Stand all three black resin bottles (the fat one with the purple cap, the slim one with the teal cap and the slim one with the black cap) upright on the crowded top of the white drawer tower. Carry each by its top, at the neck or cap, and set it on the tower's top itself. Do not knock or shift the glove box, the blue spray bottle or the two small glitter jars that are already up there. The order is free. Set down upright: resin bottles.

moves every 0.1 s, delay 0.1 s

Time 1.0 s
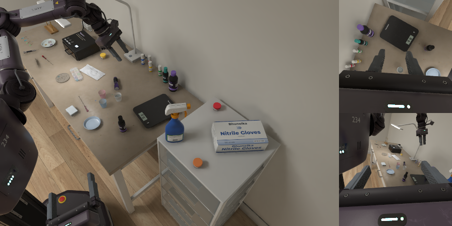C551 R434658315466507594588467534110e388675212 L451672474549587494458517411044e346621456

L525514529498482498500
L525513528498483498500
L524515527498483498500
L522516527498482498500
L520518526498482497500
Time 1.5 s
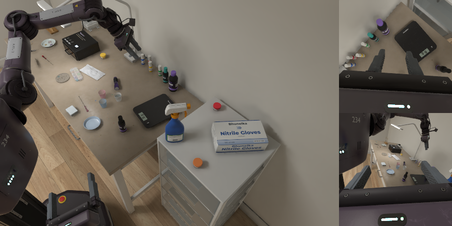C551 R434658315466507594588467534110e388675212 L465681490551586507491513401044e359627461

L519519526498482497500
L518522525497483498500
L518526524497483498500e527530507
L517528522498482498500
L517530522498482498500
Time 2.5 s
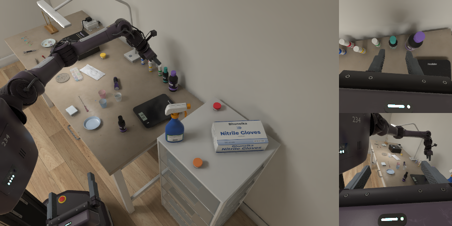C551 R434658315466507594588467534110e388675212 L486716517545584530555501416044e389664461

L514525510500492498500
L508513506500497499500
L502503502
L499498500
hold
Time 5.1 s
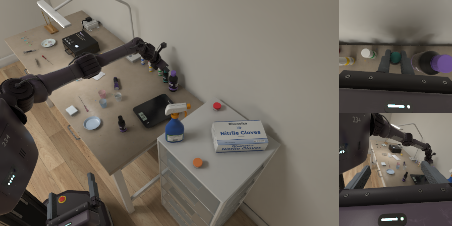C551 R434658315466507594588467534110e388675212 L496736525543584534562500421020e412666449

hold
hold
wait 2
L497498498
hold
L497498498
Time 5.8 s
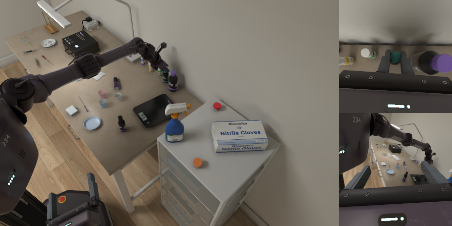C551 R434658315466507594588467534110e388675212 L496736525543584534562500421020e411667450

hold
hold
hold
R498498499 L498496498
R498491499e502492501 L498489498e501493499
R498482499e502483501 L498481498e501484499
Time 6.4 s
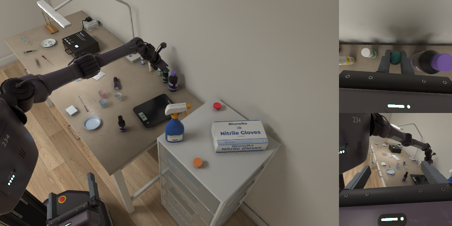C551 R434656315466507594588467534110e388674212 L496735525543584534562500421020e410666450

R498477498e503479501 L498475497e501479499
R498475498e504479501 L497472497e499479501
R499476499e504480501 L497474498e500480500
R499480499e503481501 L498479498e502481498
R499483499e501481501 L499482498e504481497
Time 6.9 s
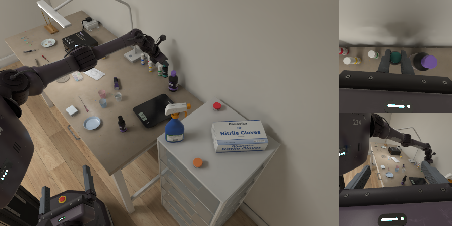C551 R434644315466507594588467534110e388662212 L496722525543584534561500421020e409655451

R498488499e500482500 L498487498e505482496
hold
hold
hold
hold
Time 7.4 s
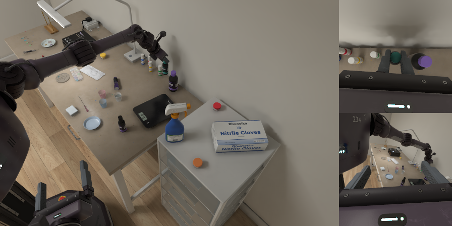C551 R434641315466507594588467534110e388658212 L496719525543584534561500421020e410650450

hold
L495490492500502499500
L492483485500503499500
L487476477500505500500
L488470470500507500500
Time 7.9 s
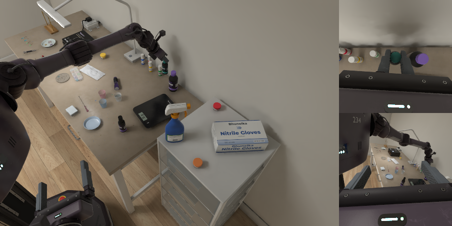C551 R434641315466507594588467534110e388658212 L494715521544583533559500419020e398653456

L493468462500508500500
L501470456499509500500
L510474454499509501500
L516478453500510500500
L521483453500511500500
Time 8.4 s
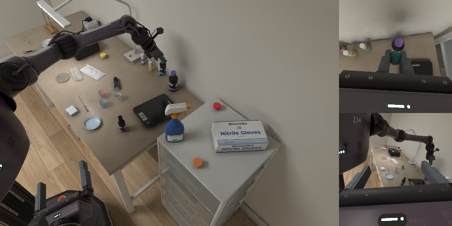C551 R434641315466507594588467534110e388658212 L495699499549584525545500411020e391649460

L524487454500511500500
L527489455500511499500
L529491456500511499500
L530493456500511500500
L531494457500511500500
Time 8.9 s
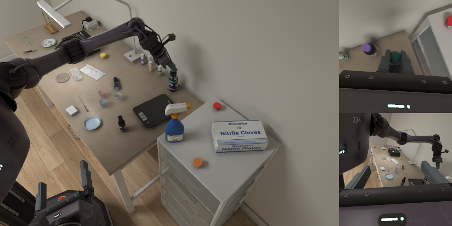C551 R434641315466507594588467534110e388658212 L512694472553584513523501403020e404653454

L531496458500510500500
L532498458500510499500
L532499458500510499500
L532500459500510500500
L533501460500509500500
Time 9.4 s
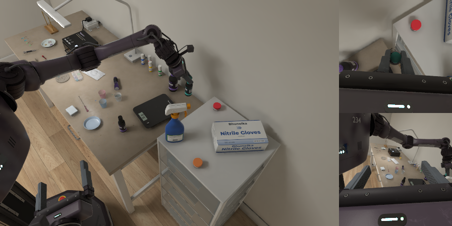C551 R434641315466507594588467534110e388658212 L529693451555584503505500400020e421651441

L532503460500508499500
L529507462500508499500
L524511467500507500500
L515513478
L506514489500501499500
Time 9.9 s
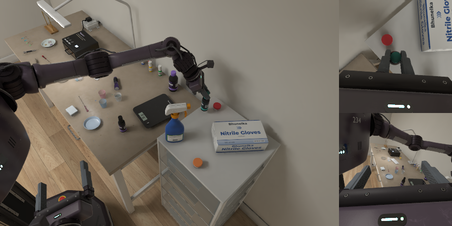C551 R434641314466507594588467534110e388658212 L547699431554584495490500400020e434645424

L500512496
L497507500
L497504500
L497503499
L497502498
